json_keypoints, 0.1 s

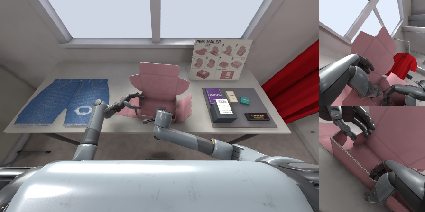R 419 1 21, -6 1 -100, 100 1 -6, 43, tips 17 17 123, 26 79 125, 6 75 125, -15 70 121. L 495 125 97, -17 -97 -15, -92 22 -32, 54, tips 19 -12 124, 27 -83 125, 6 -83 125, -15 -79 121. Base. Camera 116 0 668, 53 0 -85, 0 -100 0
{"right": {"points": [426.6, -0.2, 140.4, 387.5, 0.7, 22.6, 450.5, 1.5, 18.7], "thumb": [17.1, 17.1, 123.2], "index": [26.5, 78.9, 124.6], "middle": [5.6, 74.6, 124.5], "ring": [-14.6, 69.5, 121.1]}, "left": {"points": [516.0, 241.7, 115.2, 460.9, 133.0, 85.2, 529.2, 117.0, 108.9], "thumb": [18.7, -12.4, 124.2], "index": [26.8, -83.1, 125.2], "middle": [5.6, -82.8, 124.9], "ring": [-15.4, -78.8, 121.1]}, "base": [0.0, 0.0, 0.000]}

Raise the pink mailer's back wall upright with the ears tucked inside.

{"right": {"points": [426.7, 0.4, 125.7, 377.5, -0.8, 10.3, 450.1, 0.5, 2.5], "thumb": [17.1, 12.7, 123.2], "index": [26.5, 80.8, 124.6], "middle": [5.6, 82.9, 124.4], "ring": [-15.6, 81.1, 121.1]}, "left": {"points": [517.8, 242.0, 110.7, 461.3, 133.4, 79.1, 534.8, 116.8, 105.5], "thumb": [16.5, -5.4, 123.2], "index": [26.8, -83.2, 125.1], "middle": [5.6, -83.2, 124.3], "ring": [-15.4, -78.2, 120.6]}}
